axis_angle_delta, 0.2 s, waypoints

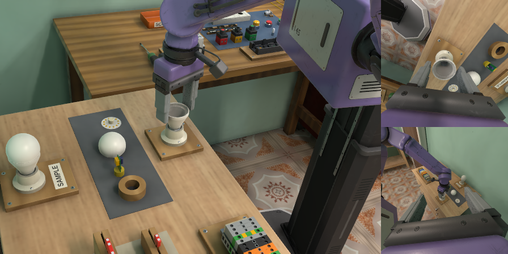R 365 -68 431, 43 76 -48, 90 -36 24, 94. L 483 131 92, 0 0 -100, 86 51 0, 64. Camera 682 852 626, -25 -75 -61, -97 25 9

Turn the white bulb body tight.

right position: 0.0 0.0 0.0
left position: -0.1 0.1 -0.1; rotation: -0.01 0.03 1.00 5.7
